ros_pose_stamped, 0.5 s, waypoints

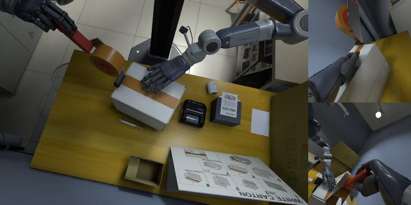R 453 -256 1157, 20 77 -60, 14 58 80, 15, tips 14 34 123, 25 64 126, 5 65 127, -10 43 56, -22 41 51. L 431 50 920, 16 -18 -97, -64 73 -24, 26, tips 55 -104 74, 27 -143 97, 5 -148 108, -18 -144 99, -40 -123 85. Base. Camera 769 33 1645, -30 1 -95, -20 98 7
right_pose: {position: {x: 0.4530, y: -0.2559, z: 1.1566}, orientation: {x: 0.111, y: 0.888, z: 0.443, w: 0.059}}
right_gripper: {position: 0.0155}
right_thumb: {thumb_x: 0.0135, thumb_y: 0.0340, thumb_z: 0.1230}
right_index: {index_x: 0.0248, index_y: 0.0641, index_z: 0.1259}
right_middle: {middle_x: 0.0054, middle_y: 0.0648, middle_z: 0.1270}
right_ring: {ring_x: -0.0101, ring_y: 0.0434, ring_z: 0.0561}
right_little: {little_x: -0.0218, little_y: 0.0413, little_z: 0.0511}
left_pose: {position: {x: 0.4315, y: 0.0499, z: 0.9202}, orientation: {x: -0.351, y: 0.928, z: -0.114, w: 0.044}}
left_gripper: {position: 0.0265}
left_thumb: {thumb_x: 0.0551, thumb_y: -0.1040, thumb_z: 0.0741}
left_index: {index_x: 0.0268, index_y: -0.1429, index_z: 0.0972}
left_middle: {middle_x: 0.0045, middle_y: -0.1481, middle_z: 0.1077}
left_ring: {ring_x: -0.0177, ring_y: -0.1436, ring_z: 0.0995}
left_little: {little_x: -0.0400, little_y: -0.1229, little_z: 0.0849}
base: {forward: 0.0000, left: 0.0000, turn_left: 0.000}

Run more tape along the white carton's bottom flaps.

right_pose: {position: {x: 0.4353, y: -0.3229, z: 1.1237}, orientation: {x: 0.104, y: 0.818, z: 0.561, w: 0.076}}
right_gripper: {position: 0.0005}
right_thumb: {thumb_x: 0.0188, thumb_y: 0.0623, thumb_z: 0.1108}
right_index: {index_x: 0.0214, index_y: 0.0455, index_z: 0.1187}
right_middle: {middle_x: 0.0047, middle_y: 0.0452, middle_z: 0.1163}
right_ring: {ring_x: -0.0104, ring_y: 0.0428, ring_z: 0.0557}
right_little: {little_x: -0.0212, little_y: 0.0408, little_z: 0.0516}
left_pose: {position: {x: 0.4347, y: 0.0506, z: 0.8968}, orientation: {x: -0.352, y: 0.928, z: -0.116, w: 0.042}}
left_gripper: {position: 0.0292}
left_index: {index_x: 0.0268, index_y: -0.1431, index_z: 0.0972}
left_middle: {middle_x: 0.0046, middle_y: -0.1531, middle_z: 0.1022}
left_ring: {ring_x: -0.0177, ring_y: -0.1453, ring_z: 0.0966}
left_little: {little_x: -0.0399, little_y: -0.1233, little_z: 0.0846}
base: {forward: 0.0001, left: -0.0002, turn_left: 0.000}
